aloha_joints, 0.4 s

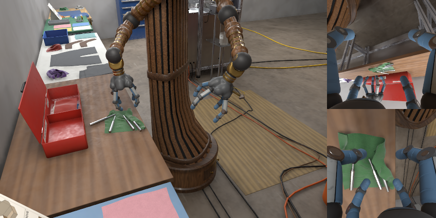R joints 14 -56 59 115 53 -83 -63, -107 -548 939, 11 8 -99, 99 -6 10, 95, tips 0 -58 179, 57 0 179, 0 57 179, -57 0 179. L joints -52 55 -37 26 61 -82 -147, 331 -480 983, -49 -14 -86, 78 -51 -36, 160, tips 0 89 179, 90 0 179, 0 -90 179, -90 0 179. Torso joints 600. Base. Camera 654 -1505 1599, -42 75 -51, 88 47 -3
[-0.905, 0.966, -0.638, 0.460, 1.069, -1.438, -2.563, 0.82, 0.000, 0.089, 0.179, 0.090, 0.000, 0.179, 0.000, -0.090, 0.179, -0.090, 0.000, 0.179, 0.248, -0.982, 1.023, 2.016, 0.929, -1.441, -1.106, 0.49, 0.000, -0.058, 0.179, 0.057, 0.000, 0.179, 0.000, 0.057, 0.179, -0.057, 0.000, 0.179, 0.600, 0.000, 0.000, 0.000]

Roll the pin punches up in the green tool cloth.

[-0.906, 0.967, -0.638, 0.458, 1.070, -1.437, -2.564, 0.82, 0.000, 0.090, 0.179, 0.090, 0.000, 0.178, 0.000, -0.089, 0.178, -0.090, 0.000, 0.178, 0.252, -0.957, 1.038, 1.965, 0.987, -1.451, -1.094, 0.40, 0.000, -0.049, 0.178, 0.048, 0.000, 0.178, 0.000, 0.047, 0.178, -0.047, 0.000, 0.178, 0.600, 0.000, 0.000, 0.000]
